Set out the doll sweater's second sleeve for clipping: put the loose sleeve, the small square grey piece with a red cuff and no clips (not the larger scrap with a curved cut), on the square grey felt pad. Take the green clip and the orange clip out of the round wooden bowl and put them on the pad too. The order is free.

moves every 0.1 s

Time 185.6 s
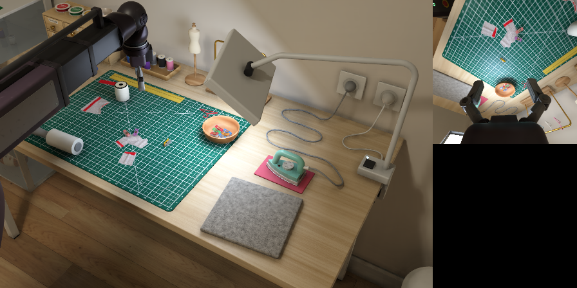C540 R443678525500600500477500597070e433629502

R500500500500500500460
R497500498496494501460
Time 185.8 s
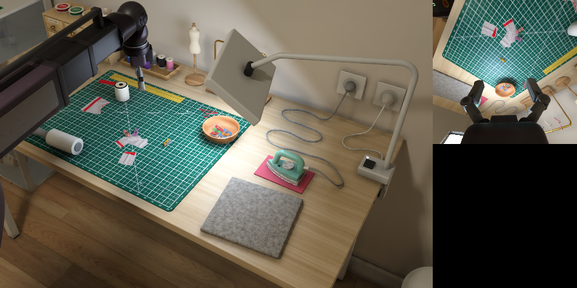C540 R442678525500600499476501597066e433629502

R493499494490486503460
R490498490488479504460
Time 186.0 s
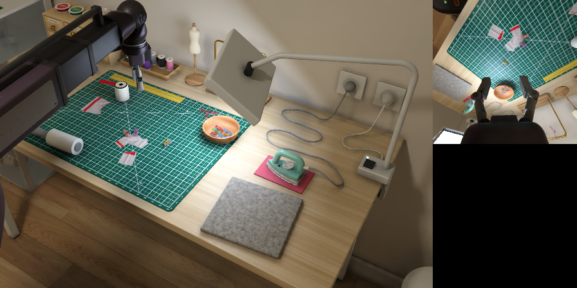C540 R440678523498600490463508593043e432629504

R489498487490474505467
R488497486492472506500
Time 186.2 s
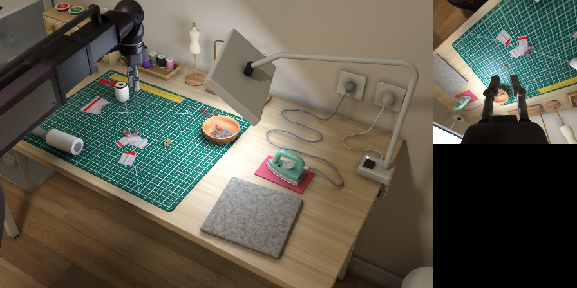C540 R438677520497599483445512582017e431629505

R487497486494472507500
R486498486495472507500
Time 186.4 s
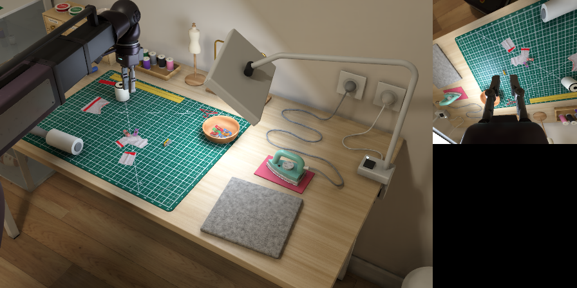C540 R435677517496598478428512568017e429629505

R486498486496472507500
R487498486496472508500
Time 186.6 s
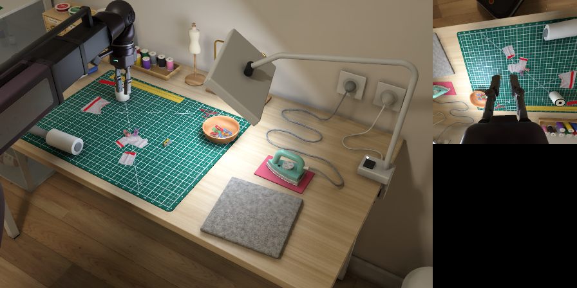C540 R432676514496597474414510551017e426629503

R488498486497473509500
R489498488498476508500
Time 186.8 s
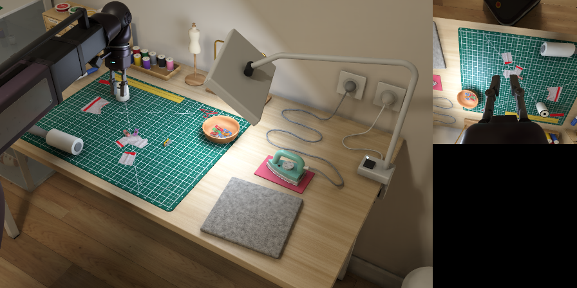C540 R429676511495596471405505532017e424629502

R491498490498481506500
R494498494498488504500
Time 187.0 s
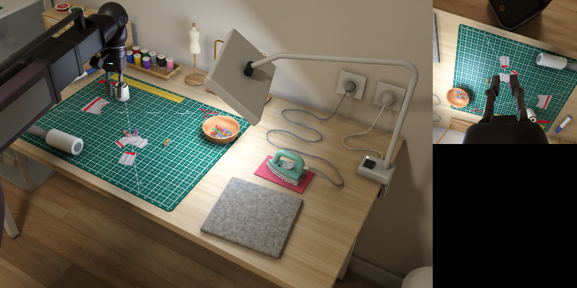C540 R428676509495595469402501520017e422629500

R497499497499495502500
R499499499500498501500
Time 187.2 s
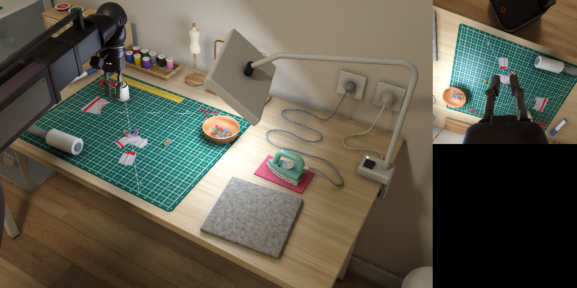C540 R427675508495595469401500517017e421629500

hold
hold
hold
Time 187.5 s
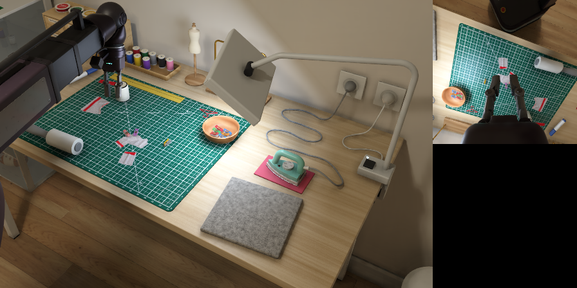C540 R427675508495595469401500517017e421629500

R501502500
R501506500e501506500
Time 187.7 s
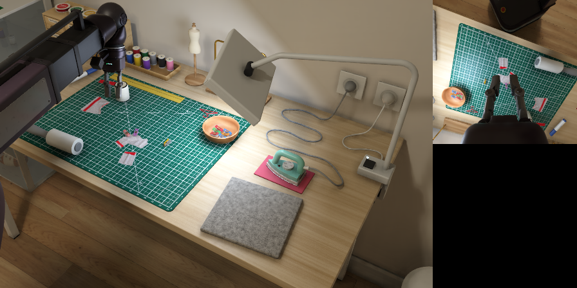C540 R427676508495595469401500517017e421629500

R500511500e500511500
R500516500e500516500
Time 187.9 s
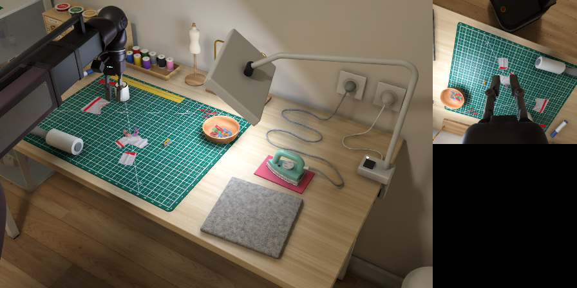C540 R427679508495595469401500517017e422632500

R500520500e500519500
R500524500e500521499
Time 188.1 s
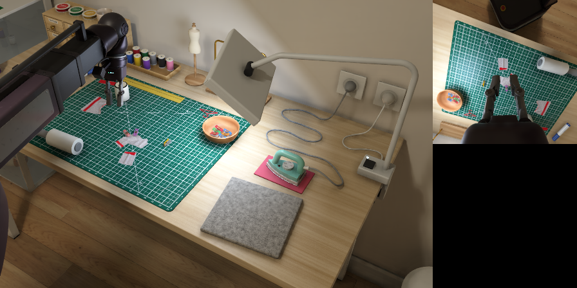C540 R427683508495595469401500517017e421636500

R500529500e499522497
R500528500e500522498
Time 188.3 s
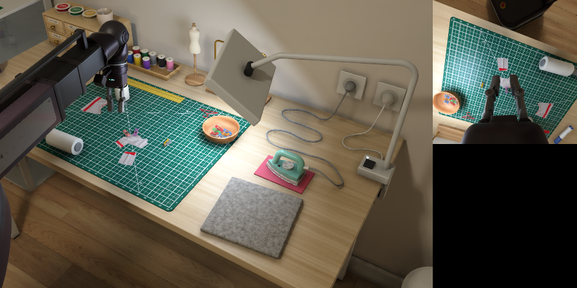C540 R427689508495595470401500517017e421641500

R500527500e500522500
R500528500e500522500
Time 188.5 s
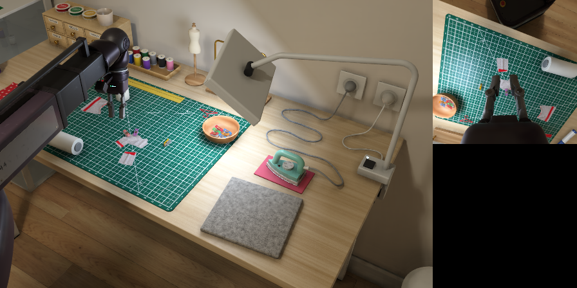C540 R427694508495595470401500517017e421646500

R500527500e500522500
R500527500e500522500
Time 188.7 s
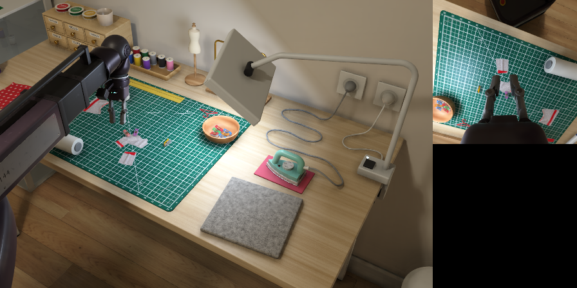C540 R427699508495595470401500517017e421651500

R500528500e500522499
R500528500e500522499
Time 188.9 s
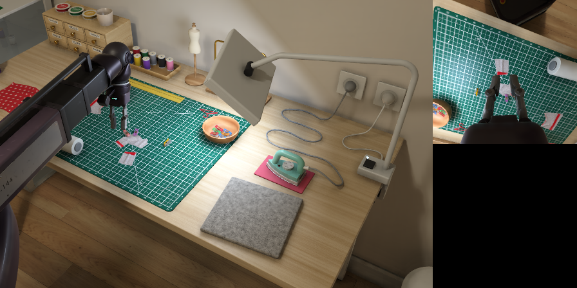C540 R427704508495595470401500517017e421656500

R500527500e500522500
R501528500e500522500
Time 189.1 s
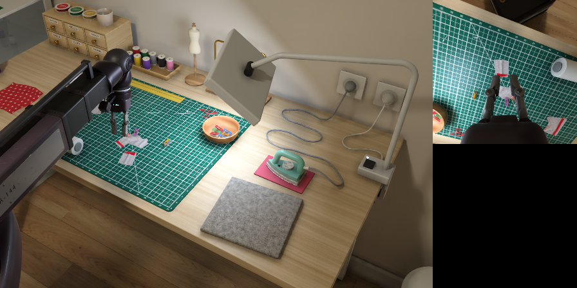C540 R427709508495595470401500517017e421661500

R501528500e500522499
R500528500e500522500
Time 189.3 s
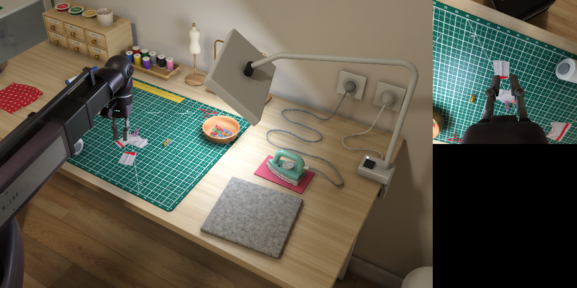C540 R427714508495595470401500517017e421666499

R500528500e500522500
R500527500e500522500
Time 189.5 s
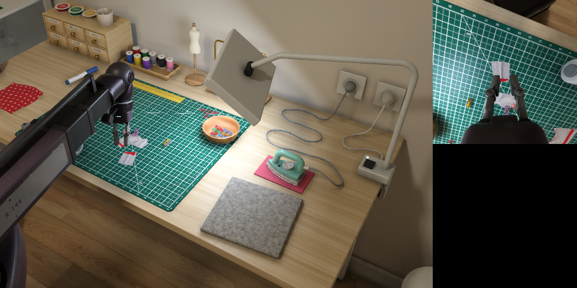C540 R427719508495595470401500517017e421671499

R500527500e500522500
R500524500e500522501
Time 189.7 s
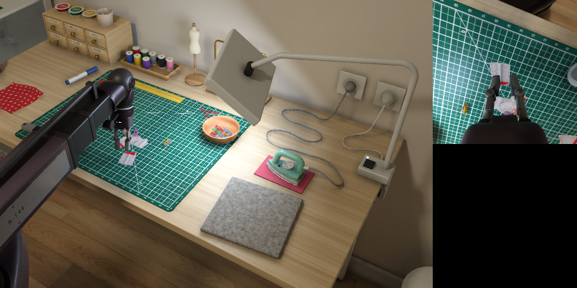C540 R427724508495595470401500517017e421676500

R500520500e500521502
R500513500e500514501
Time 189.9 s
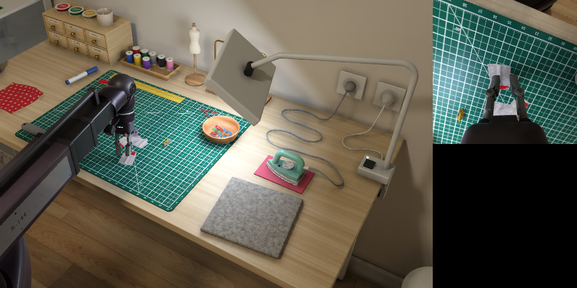C540 R427728508495595469401500517017e421681500

R500505500e500506500
hold
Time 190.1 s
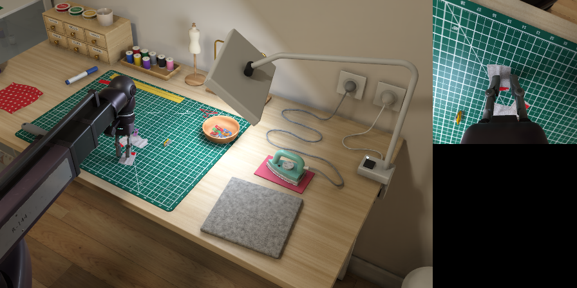C540 R427728508495595469401500517017e421682500

hold
R502502501503501499500
R503504502507502499500
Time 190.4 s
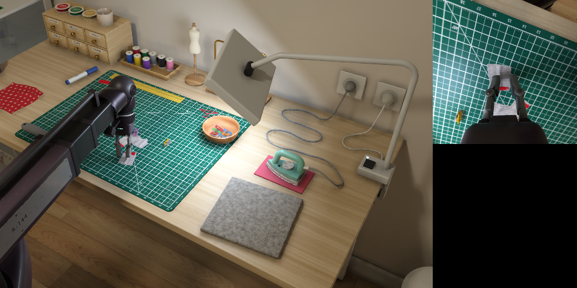C540 R427729508495595470402500517017e422682500

R502504501510502498500
R501504499511501498500
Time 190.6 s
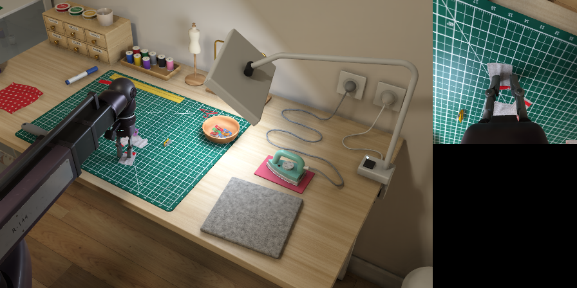C540 R428730509496597477402500519017e421682496

R500503499510500498500
R500502499509500498483
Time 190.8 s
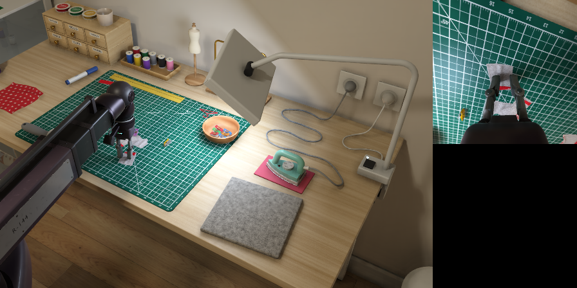C540 R428730508497599485402500519017e421682493

R500501499506500499500
R500501500503500500500
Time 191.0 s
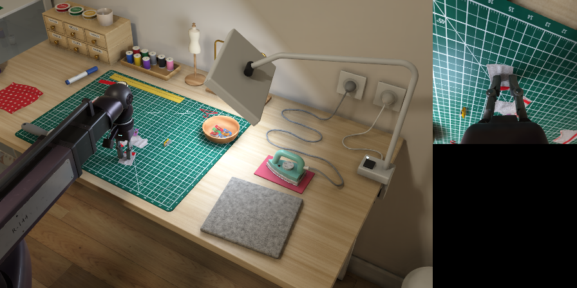C540 R428731508498599490402500519010e420682490

R500501501502500500500
R500500500
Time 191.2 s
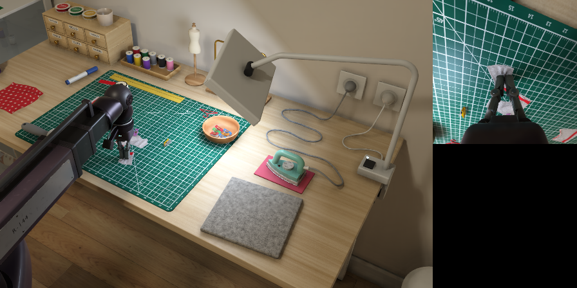C540 R428731508498600492402500519002e420682489

hold
R500500500498500500500
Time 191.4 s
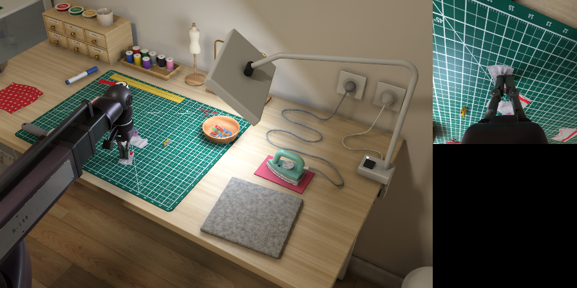C540 R428731508498600492402500519002e420682489

R500499501493500501500
R501497501487500502500
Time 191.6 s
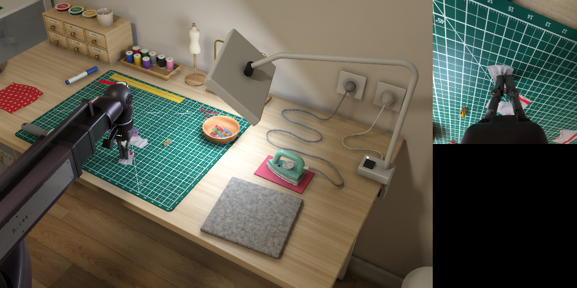C540 R428731508498599488402500519002e420682491

R504494499483500500500
R507492497483499495500
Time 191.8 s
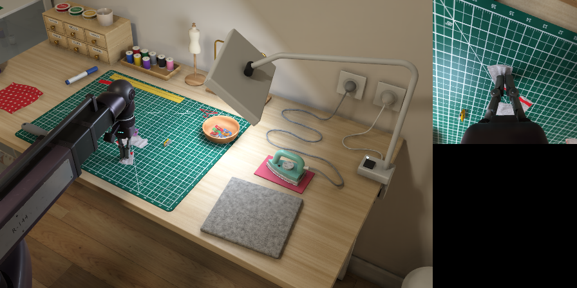C540 R429730508498597476402502519002e421682497

R509492495487497490500
R510493494490495487500
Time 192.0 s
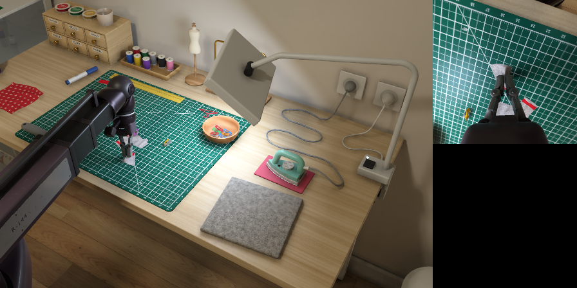C540 R430728507505594466402511516002e420682500

R510493493494491486500
R509494493497488487500
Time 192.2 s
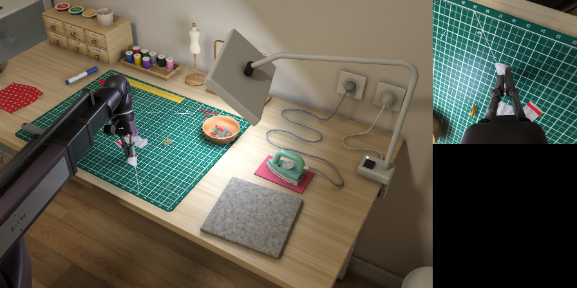C540 R433727506517591462403522509002e417682501

R508494493499487487500
R508494494500487488500
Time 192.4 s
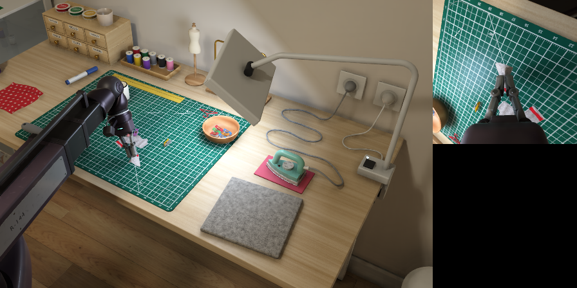C540 R435725504529588463405531500002e413682498

R507495494502487489500
R506495494503489491500
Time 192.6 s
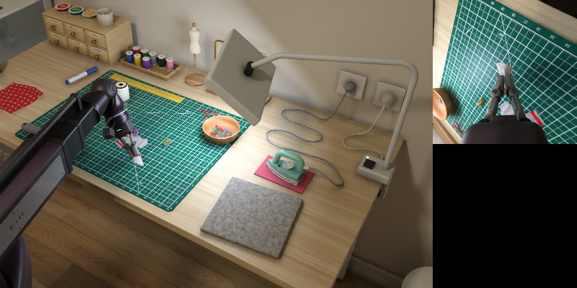C540 R436724503540586468408539491002e410682495

R504497496502494495500
hold
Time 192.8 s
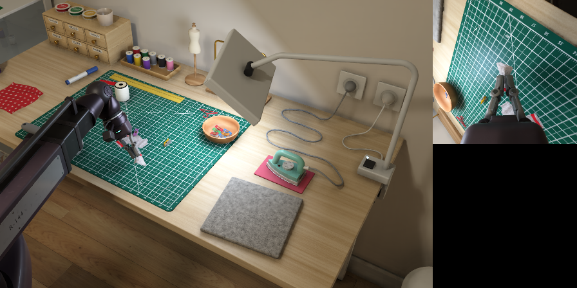C540 R437723502545585472411543487002e409682492

hold
hold
hold
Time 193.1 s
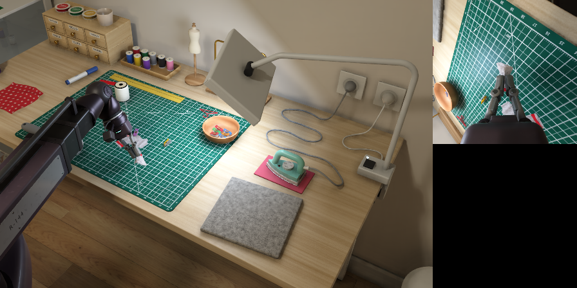C540 R437723502545585472411543487002e409682492

R511498493496495499500
R522495486492490499500
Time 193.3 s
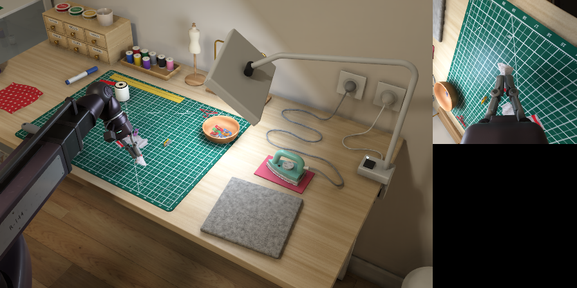C540 R439723501547584471412543483002e410682491

R530493481490488499500
R534493478489487499500
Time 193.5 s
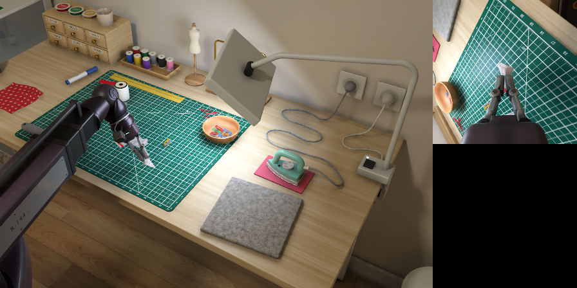C540 R445722497550581469414542472002e414682488

R538494475489487500500
R541495473489487502500
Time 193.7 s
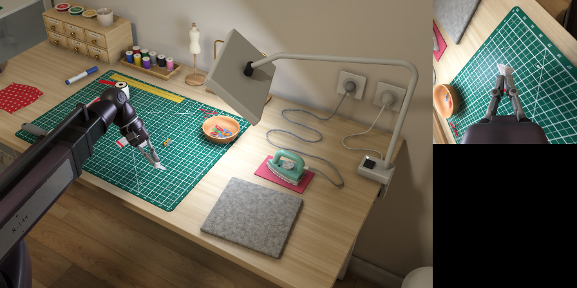C540 R454721492552579468417539460002e419682484

R544497472490487503500
R545499471491487504500
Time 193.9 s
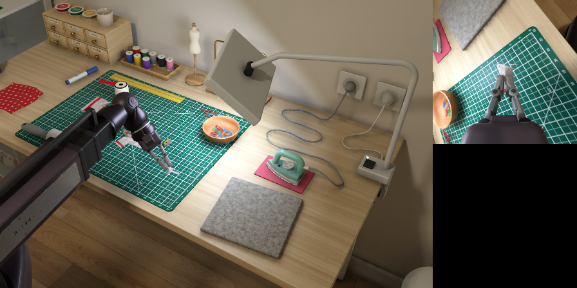C540 R463720485553578467420533450002e427682479

R545499471492488505500
R546499471492488505500
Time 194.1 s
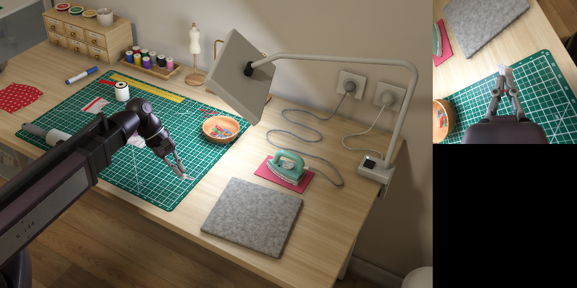C540 R473720479553578467424527441002e435682474

R546499471492488504500
R545499471491488504500
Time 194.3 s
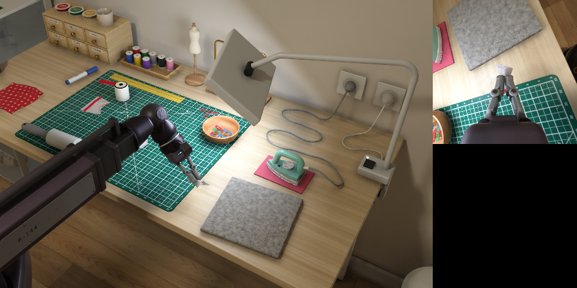C540 R484720473554578467429520433002e443682469

R545500471491488505500
R546500471492488505500
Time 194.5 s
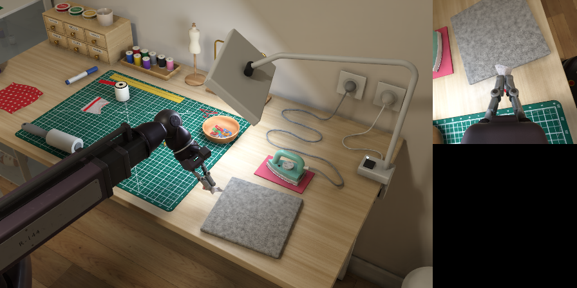C540 R493720466553578466435513425002e451682464

R545500472493489505500
R543501473494490505500
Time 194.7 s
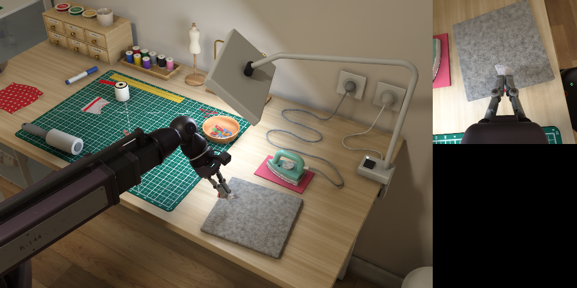C540 R503720460553578467441506420002e460682459

R538503477497492505500
R532505480500495506500
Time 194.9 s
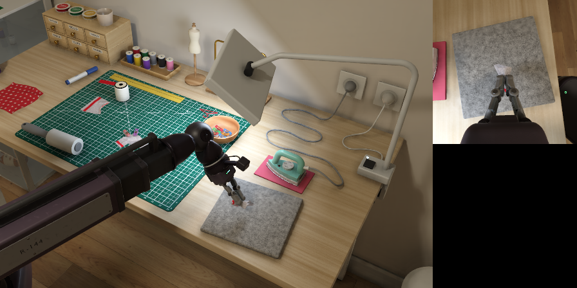C540 R512721455552579468446501416002e468682454

R527507483503498507500
R523508485505500508500
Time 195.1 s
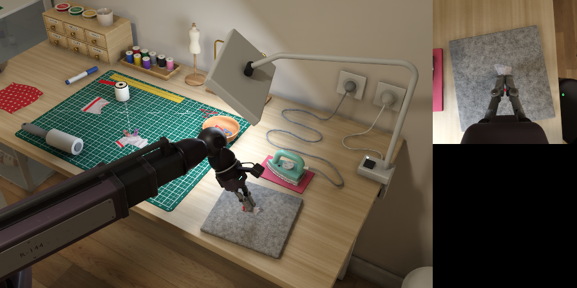C540 R518722451548583470447500415002e475682450

R515509491506500509500
R506509496505500509500
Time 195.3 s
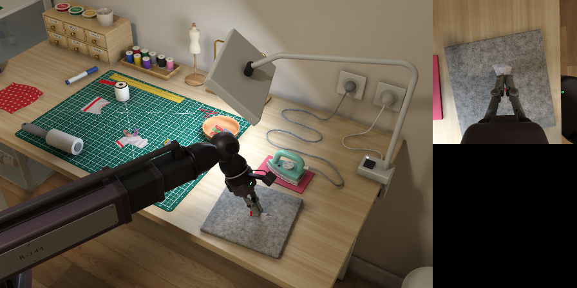C540 R522724449542587474447500415002e481682447

R501505499503500505500
R500502500
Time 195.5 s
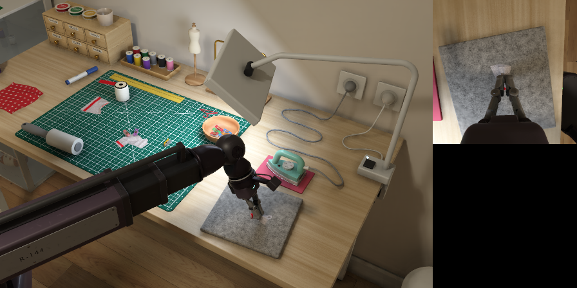C540 R522726448538589476447500415002e483682446

hold
hold
R500500500500500500528
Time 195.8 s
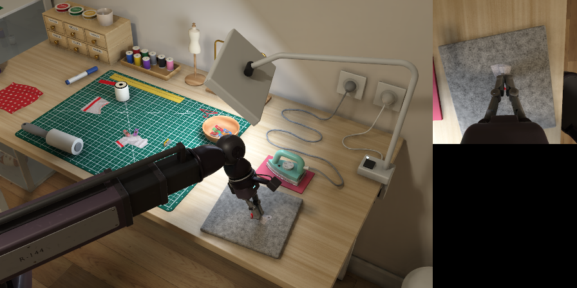C540 R522726448538589477447500415002e483682446

hold
hold
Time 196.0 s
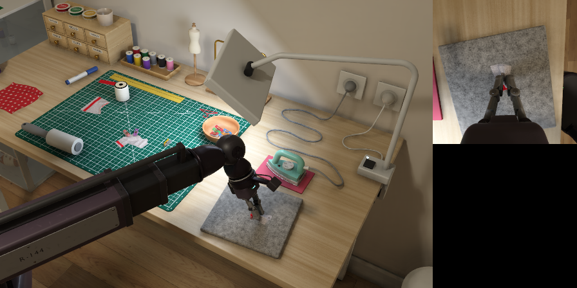C540 R522726448538589477447500415009e483682446

hold
hold
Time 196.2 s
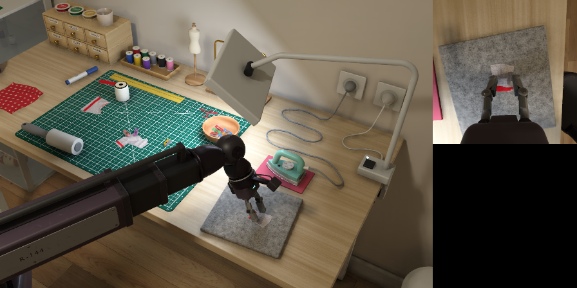C540 R522726448538589477447500415030e483682446

hold
R500497501498500497500
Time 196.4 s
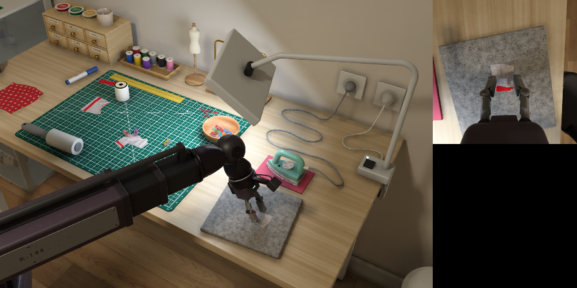C540 R522726448538589477447500415030e483682446

R499492501495500492500
R494489508493500490500
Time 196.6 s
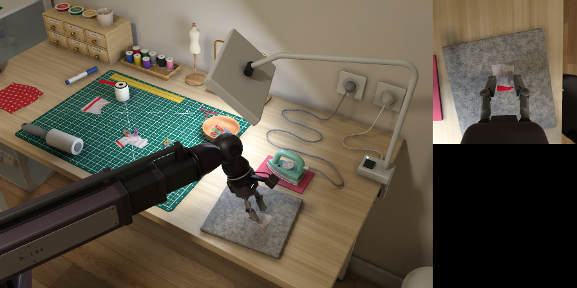C540 R522724449543586473447500415030e480682447

R487488519493500490500
R480490530495500492483
